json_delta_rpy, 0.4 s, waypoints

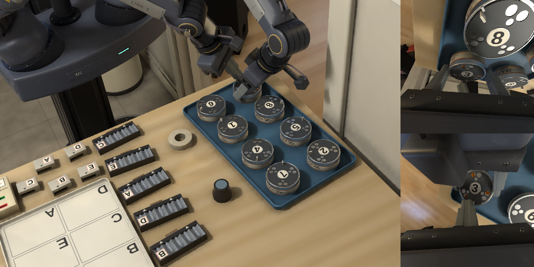R 479 212 853, 11 42 -90, 37 -86 -35, 0. L 518 215 835, -52 -11 -85, 22 -98 0, 69. Camera 1355 -429 1749, -61 36 -71, 59 80 -11

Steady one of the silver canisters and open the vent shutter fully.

{"right": {"position": {"x": 9.5, "y": -16.1, "z": -0.5}, "rotation": {"roll": -0.1, "pitch": 0.1, "yaw": 8.4}}, "left": {"position": {"x": -0.3, "y": 0.2, "z": 0.0}, "rotation": {"roll": 0.0, "pitch": 0.1, "yaw": -0.2}, "grip": 0.54}}
